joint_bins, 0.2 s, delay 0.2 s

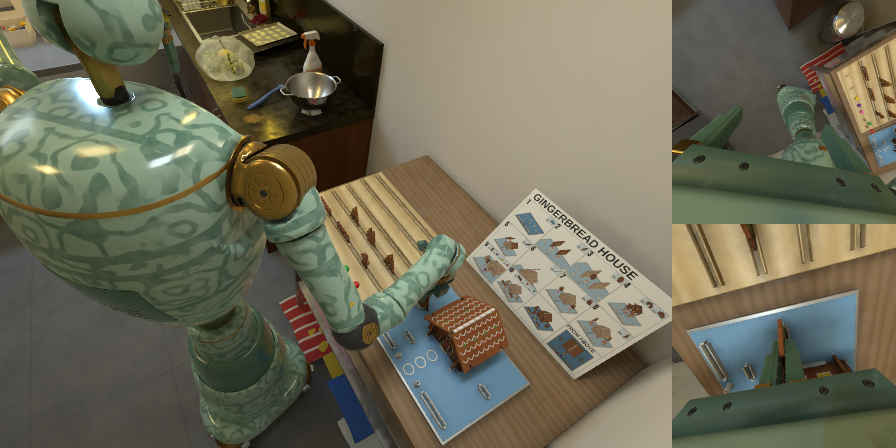R joints -22 29 36 94 71 -109 -39, 187 -565 71, 0 -1 -100, 70 -71 0, 6. L joints 136 51 -110 117 158 -112 99, 347 223 520, 0 0 -100, 0 -100 0, 110. Torso joints 533. Base. Camera -335 -433 942, 62 16 -77, 29 -96 3

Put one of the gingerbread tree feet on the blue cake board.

129 128 127 126 126 130 126 16 128 128 128 128 128 128 128 255 128 128 128 128
